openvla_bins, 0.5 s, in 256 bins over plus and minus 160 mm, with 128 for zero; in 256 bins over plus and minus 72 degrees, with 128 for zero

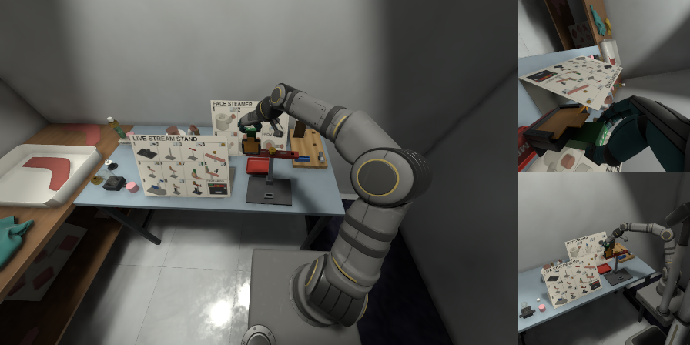R -29 -161 655, 3 18 98, -100 -6 4, 31, tips 13 17 104, 20 61 105, 6 61 105. Base. Head 2 52. Camera 1543, 0 -62 -78

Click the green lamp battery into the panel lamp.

128 131 132 128 128 128 53 128 128 128 128 128 128 128 128 128 128 128 128 128 128
